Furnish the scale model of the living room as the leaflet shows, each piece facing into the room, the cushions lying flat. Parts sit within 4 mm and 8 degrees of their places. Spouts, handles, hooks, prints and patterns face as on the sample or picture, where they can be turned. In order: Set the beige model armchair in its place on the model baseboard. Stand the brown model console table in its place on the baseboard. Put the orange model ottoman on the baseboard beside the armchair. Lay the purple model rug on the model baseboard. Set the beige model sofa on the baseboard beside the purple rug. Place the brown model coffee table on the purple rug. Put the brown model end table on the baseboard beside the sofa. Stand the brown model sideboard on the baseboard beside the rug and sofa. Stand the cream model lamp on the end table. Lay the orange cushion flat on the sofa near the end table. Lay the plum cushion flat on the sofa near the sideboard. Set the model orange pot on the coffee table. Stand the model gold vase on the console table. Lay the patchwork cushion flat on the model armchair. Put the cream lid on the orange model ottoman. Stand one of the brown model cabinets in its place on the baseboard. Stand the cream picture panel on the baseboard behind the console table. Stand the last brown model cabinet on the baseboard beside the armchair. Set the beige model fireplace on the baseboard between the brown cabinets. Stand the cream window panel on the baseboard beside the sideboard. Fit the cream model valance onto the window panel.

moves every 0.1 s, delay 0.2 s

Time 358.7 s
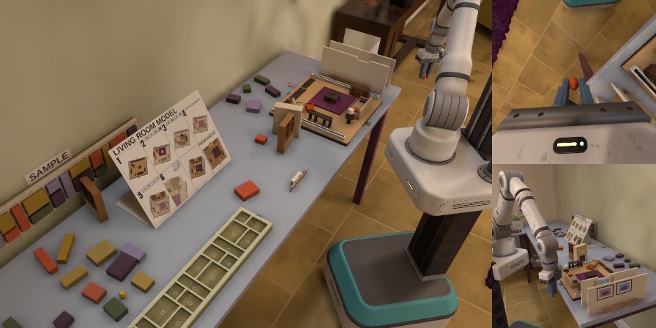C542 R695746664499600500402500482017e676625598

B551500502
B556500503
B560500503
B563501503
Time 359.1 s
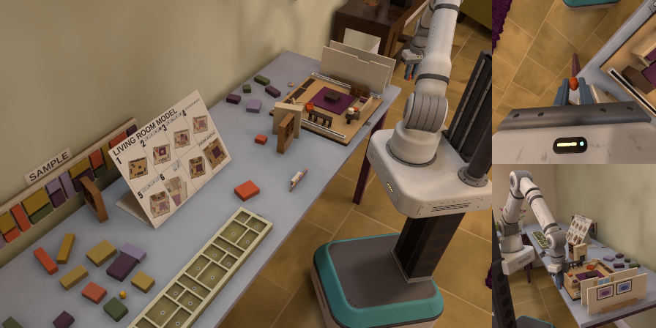C542 R674746661500600500402500482017e652625594

B564501504
B564501504
B564501503
B563500503
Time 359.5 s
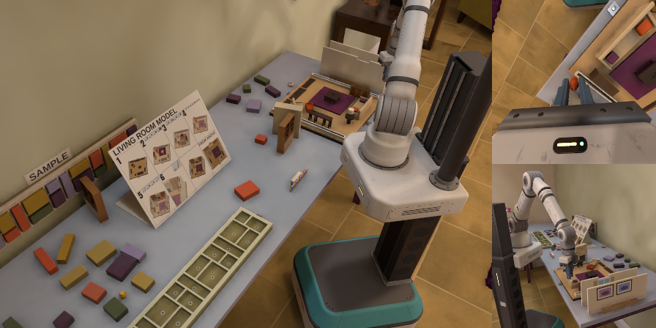C542 R648746657500600500402500482017e627625590

B561500502
B557500502
B553500503
B548500503
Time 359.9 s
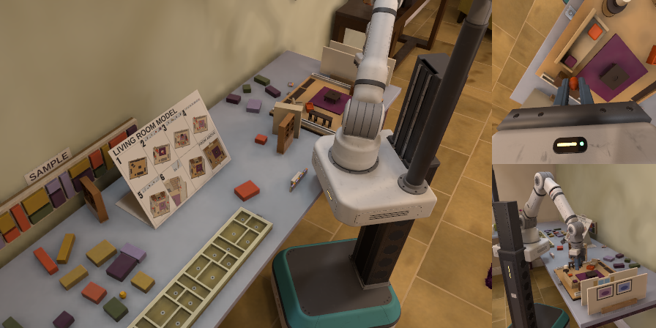C542 R622746652500600500402500482017e602625586

B542500503
B536500503
B529501503
B521501503
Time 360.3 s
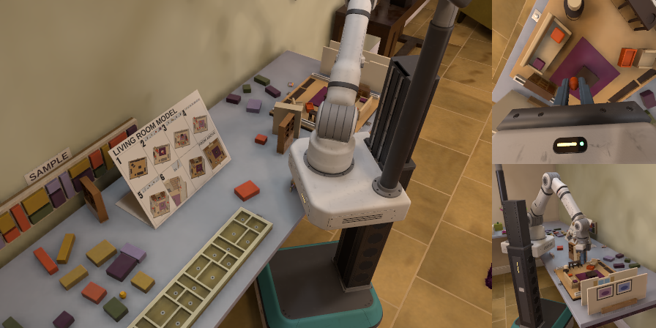C542 R606746649500600500402500482017e588625583

B513501502
hold
hold
hold
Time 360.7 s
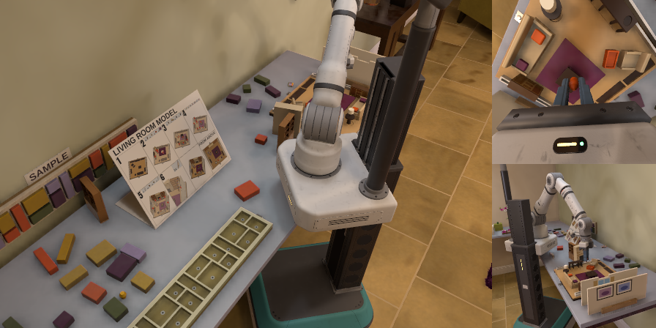C542 R596746648500600500402500481017e578625581

hold
R500501501 B500500500
R501508506
R503517511
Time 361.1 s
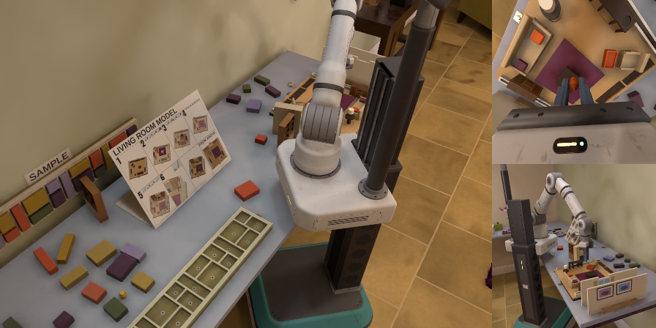C542 R596746648500600500402500481017e578625582

R504527517
R506531521
R505527519
R503520514500500499500
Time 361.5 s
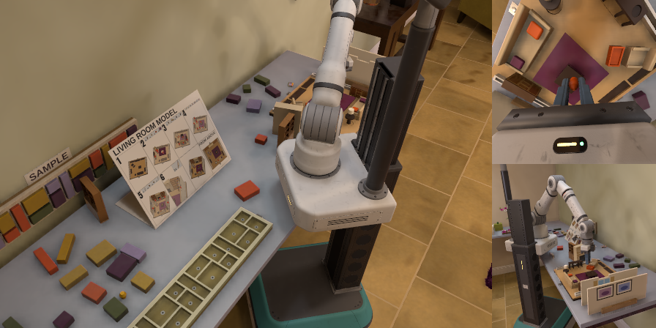C542 R597752652500600500402500481017e579630586

R501510507
hold
hold
hold
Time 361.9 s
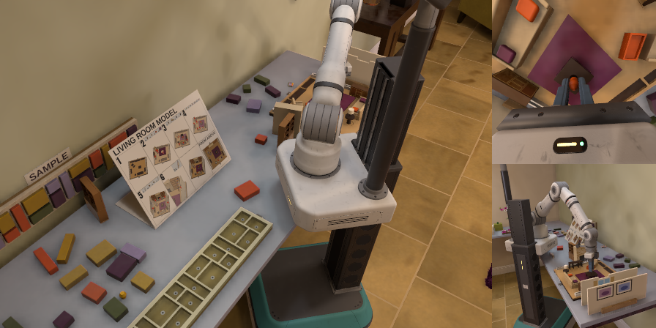C542 R598761658500600500402500481017e581639592

hold
R500500500
R500502499501500501500
R500504499502500501500
R501505500
R501505500
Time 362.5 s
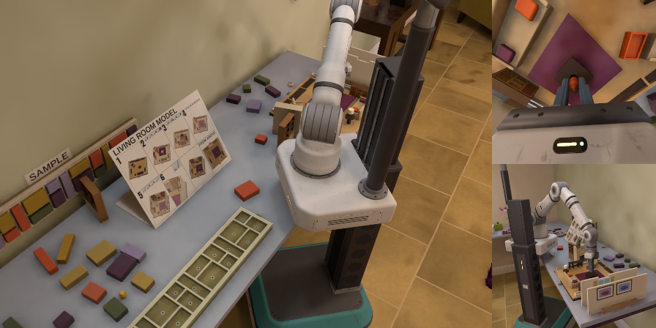C542 R598761658500600501402500481017e581639592

R500506500
R500505500
hold
hold
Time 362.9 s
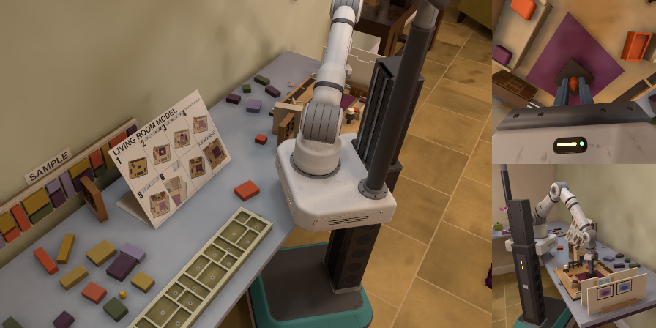C542 R599763658499600502402500481017e581640593

hold
R499500500500500500514
hold
hold
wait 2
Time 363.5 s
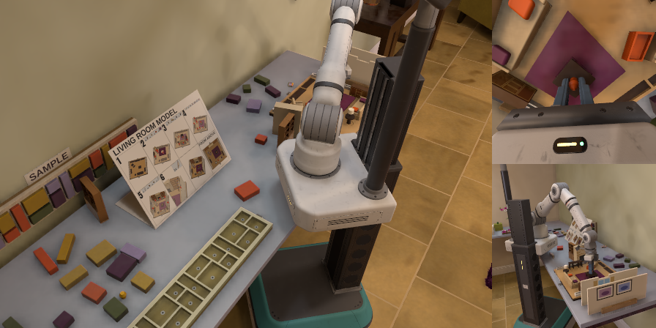C542 R599764658499600502402500481023e581640593

hold
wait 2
R500484499
R498467498500500500513
R493449491500498500500
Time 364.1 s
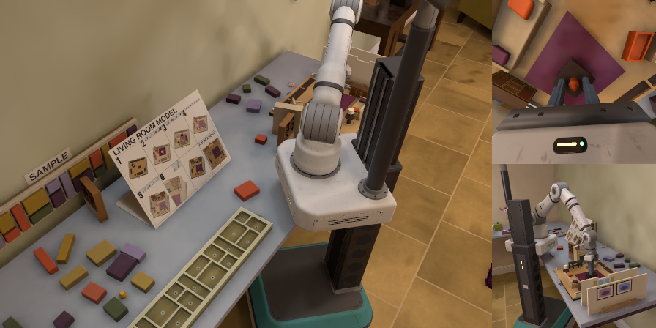C542 R599764658499600502402500481031e581640593

R485442481500496500500
R475445468500494500500
R466457456500492500500
R460475447499489500500
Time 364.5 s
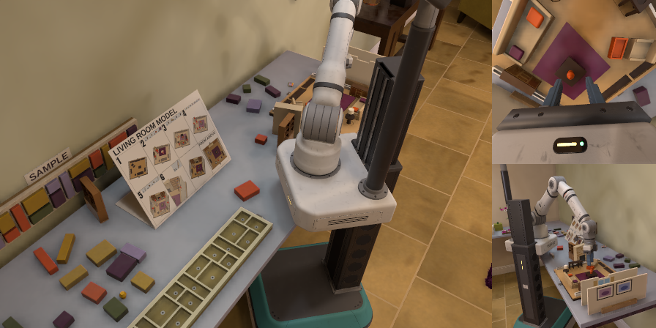C542 R595743653500600502402500478044e576623580

R457488442499488500500
R455498440499488500500
R455503440499487500500
R455505440499486500500
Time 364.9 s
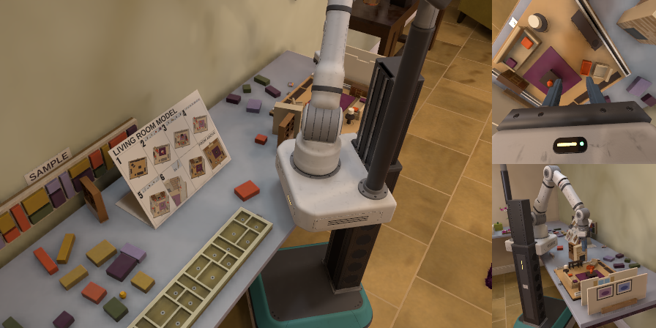C542 R578734631500600502407500464044e566608564

R455505440499486501500
R453505441500486501500
R451506446500485500500
R442506461499484500500
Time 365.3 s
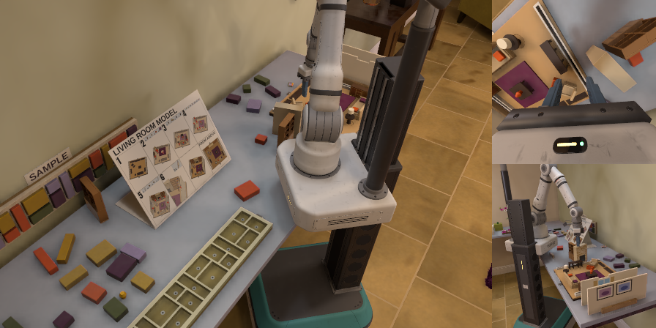C542 R562735610500600502414500449044e560602554

R433506476499484500500
R428506481499484501500
R428506478499484501500
R431505471499483501500
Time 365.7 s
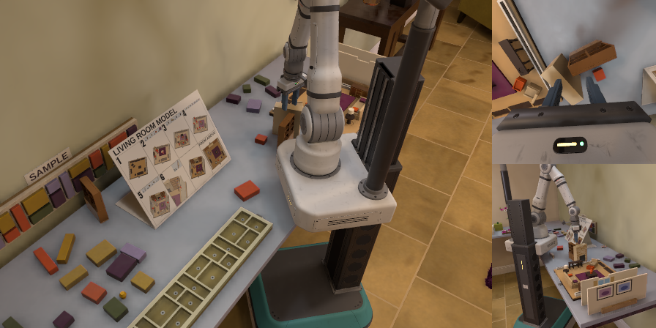C542 R539738593500600502427501431044e550599546

R434505465500483501500
R437504458500483501500
R441504453500483501500
R446504448499482501500
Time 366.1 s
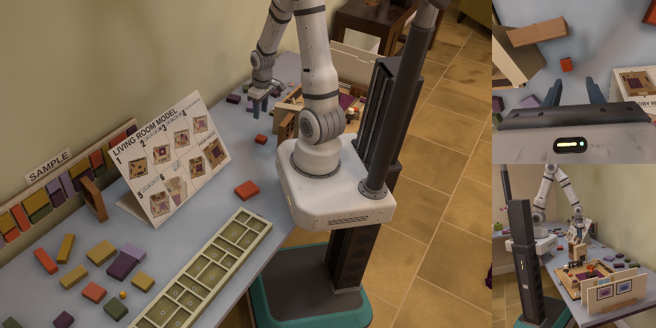C542 R512740581500600501446501416044e537600543

R450504444499482501500
R456504439499482500500
R461504435499482500500
R468504432499482501500
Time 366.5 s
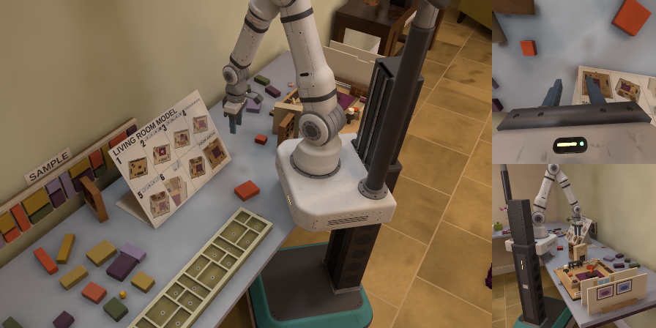C542 R487741557499600501471501404044e523601531

R474504430499483501500
R481504428499483500500
R486505426499482500500
R493505425499482501500
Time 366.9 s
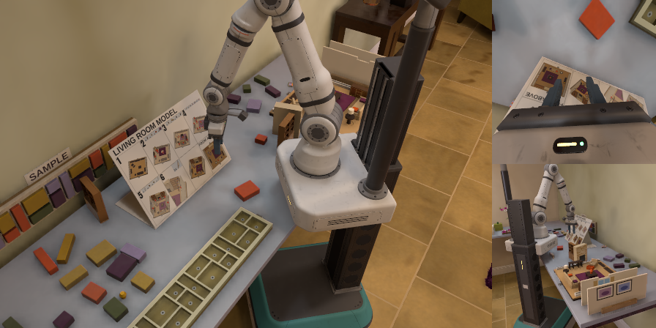C542 R476743530500600501495501400044e516602518

R497506425499483501500
R492506428499483500500
R481507432499483500500
R468507435499484500500
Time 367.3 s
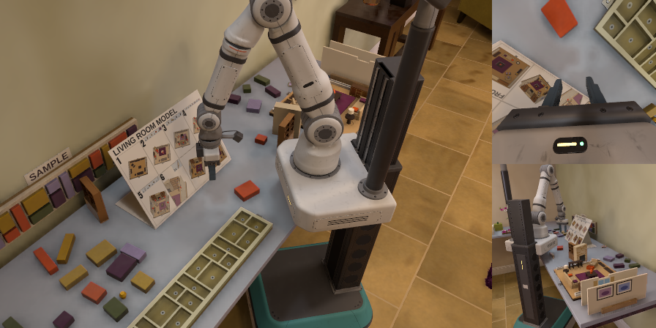C542 R473745503499600501517501401044e514603507

R459507438499484500500
R454506439499484500500
R453506439499485500500
R453506439499486500500
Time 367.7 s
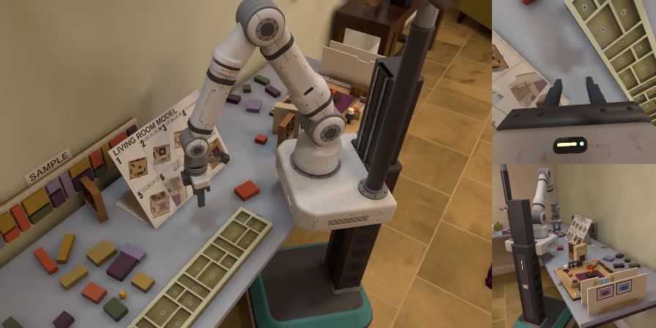C542 R463747477499600500539501408044e507608493

R454506439500486500500
R454507440500486500500
R454507440499487500500
R454510440499488500500
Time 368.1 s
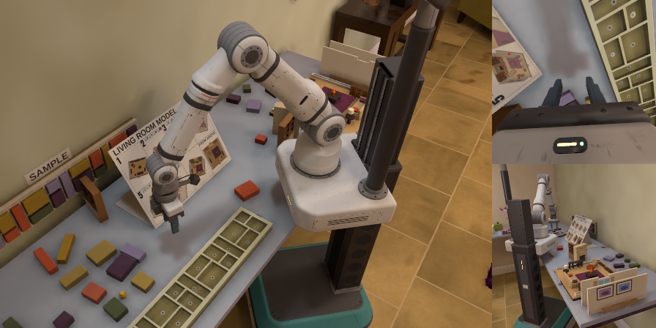C542 R442749449500600501559501419044e495623476

R455515441499488501500
R459525446499489501500
R464533453499490500500
R476535469500493500500
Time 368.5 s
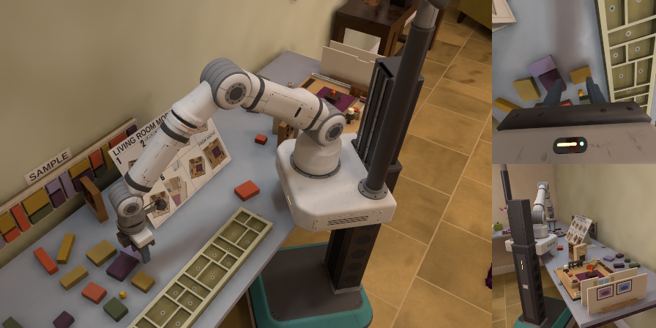C542 R426753428500600500571500430044e487637467

R487532484500496501500
R496519495
R498507499
hold
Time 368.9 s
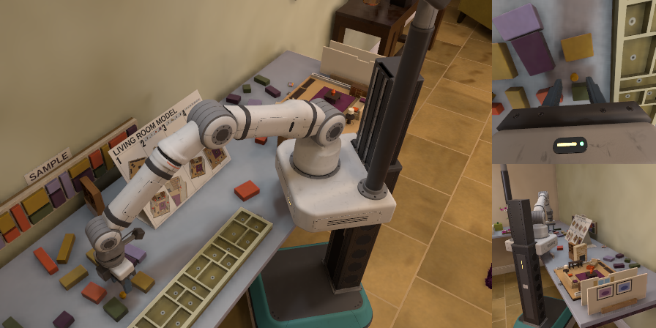C542 R415766414500600501578500438044e480658458

R500500500
R500501500
R499503498
R498507497
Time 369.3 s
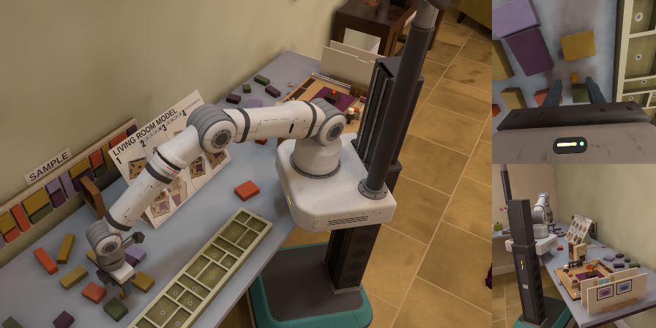C542 R415768414500600500578500438044e480659458

R499513497
R500517499
R500516500
R500512501
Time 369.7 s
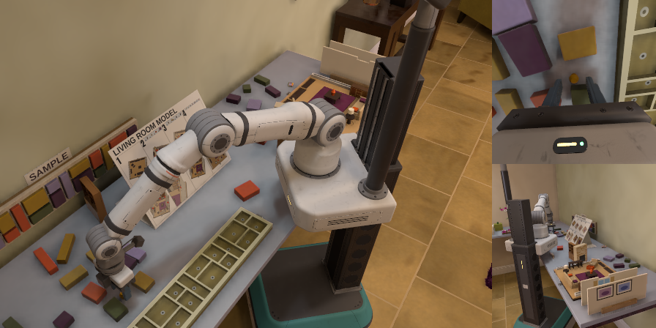C542 R415773413500600500578500438044e479663457

R500507501
R500502500
hold
R500500500500500500471
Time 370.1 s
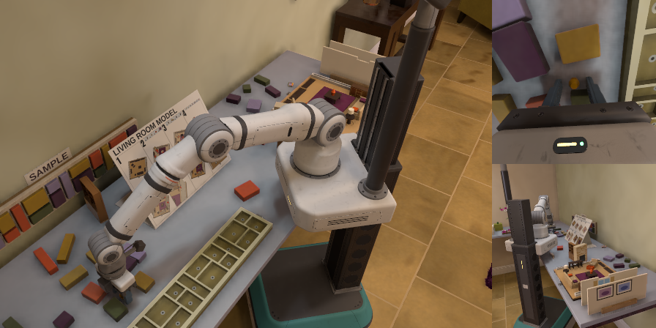C542 R414776413500600500578500438044e478666456

hold
hold
R501499500
hold
hold
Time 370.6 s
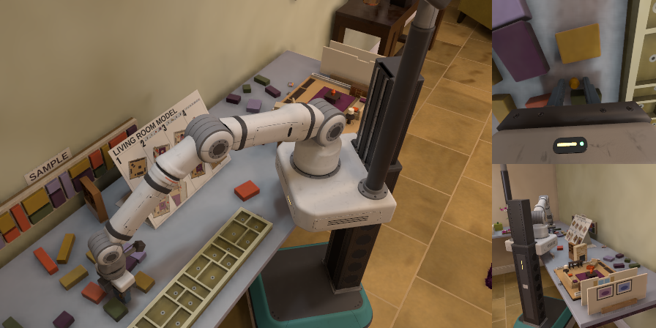C542 R414776413500600500578500438028e478666456

hold
hold
R501488501
R504475505
R512465517500503500500
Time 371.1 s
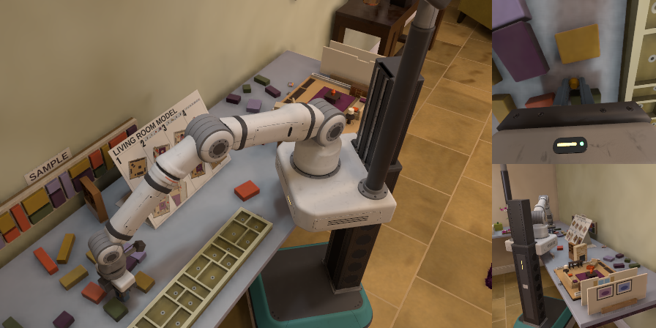C542 R415776413500600500578500438018e478666456

R523465530500506500500
R531470541500509500500
R537477547500510500500
R539485550501511499500
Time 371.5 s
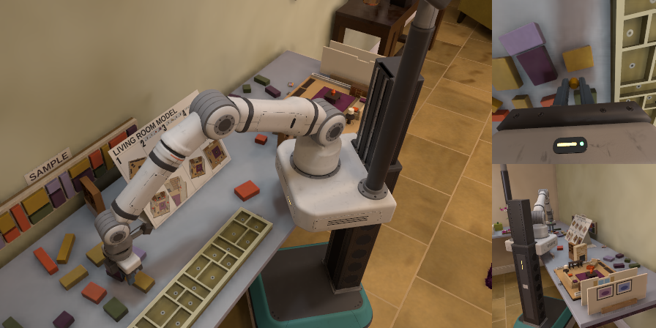C542 R423761424499600500573501432018e484645463

R539488551501512499500
R539491551500512499500
R540491552500513500500
R540492552500514500500
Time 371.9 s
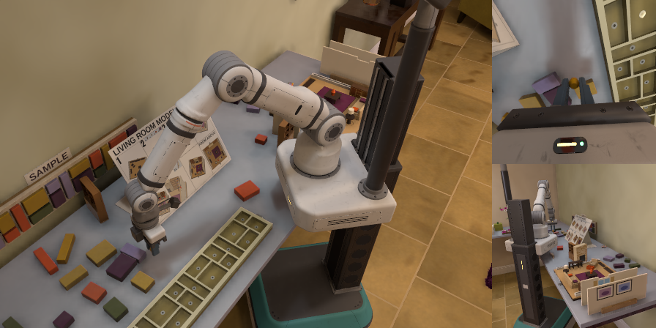C542 R438756444499600500561500421018e491627474

R540492551501514499500
R539492551501514499500
R539492551501515500500
R539492551500516500500
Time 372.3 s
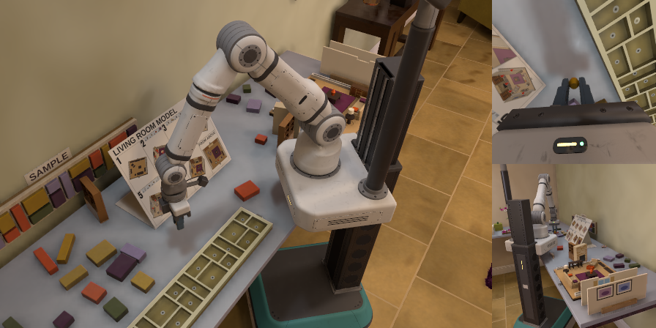C542 R453754463499600500547500412018e497618482

R538492551500516499500
R535492552500516499500
R529491554501516500500
R515490558501517500500
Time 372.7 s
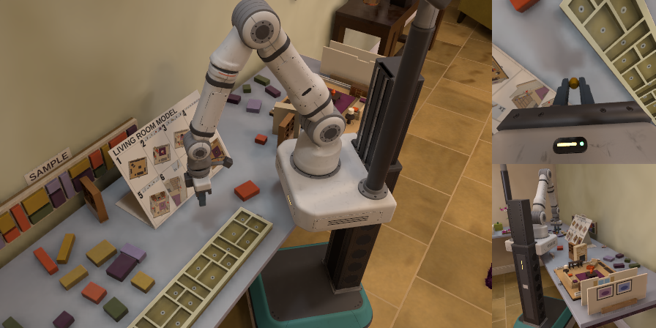C542 R468750484500600499526500403018e506609494

R502491562501517499500
R497492564500517499500
R500492564501517500500
R506492564501517500500
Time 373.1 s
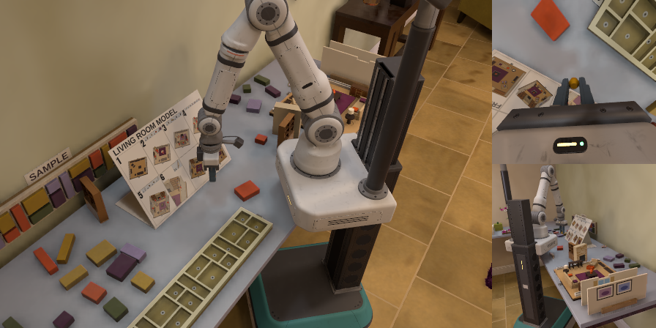C542 R474747508500600500502500400018e512604508

R511493564501517500500
R515494564501517500500
R520494562501518500500
R525494560501518500500
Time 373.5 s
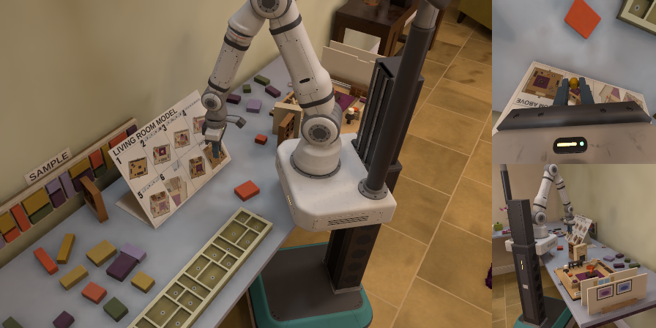C542 R477744534500600499478499402018e516602521

R529495558501517500500
R534495555501517499500
R539495553501517499500
R543495550501517499500
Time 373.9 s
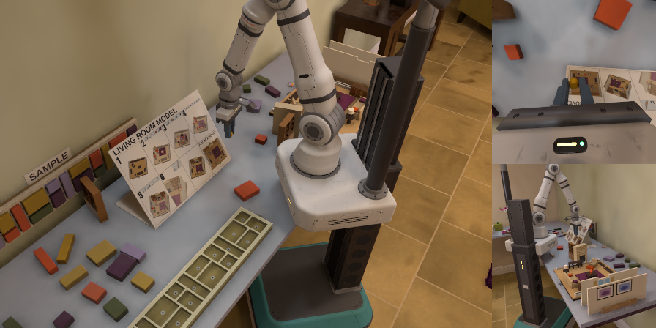C542 R488742557499600500454499411018e524601532

R546495546500517500500
R549494542500516500500
R553494538501516499500
R556494534501516499500
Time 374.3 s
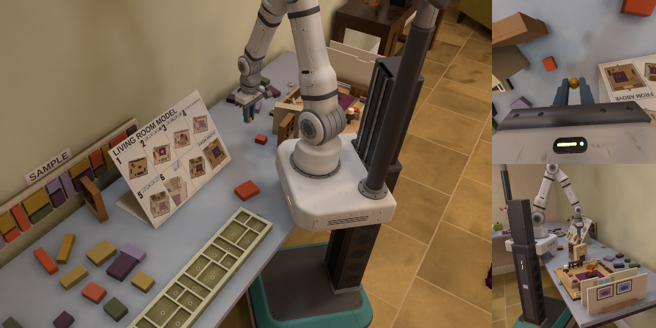C542 R507740577499600499434499425018e533600540

R558493529501515499500
R560492524500515499500
R561492520500515499500
R561492518500514499500
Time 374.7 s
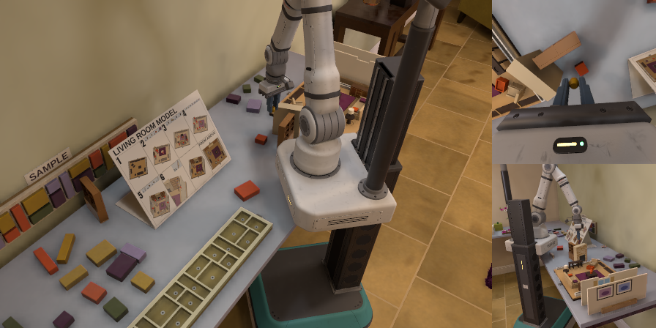C542 R530737589499600500419499441018e545599544

R559492520500513499500
R552496531500513499500
R544504544500513499500
R538517550500512499500
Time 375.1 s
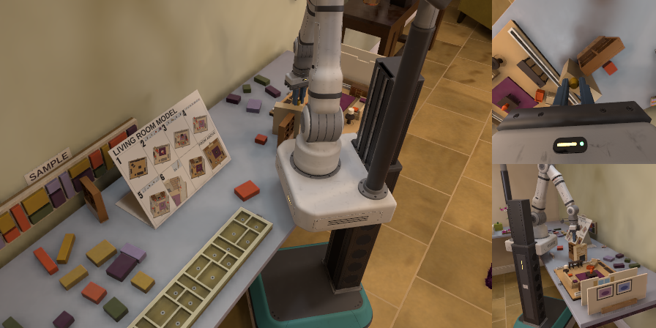C542 R554734596499600500409499458018e556598545

R534528547501511499500
R526540536501510499500
R517546524501508499500
R508542514500505500500
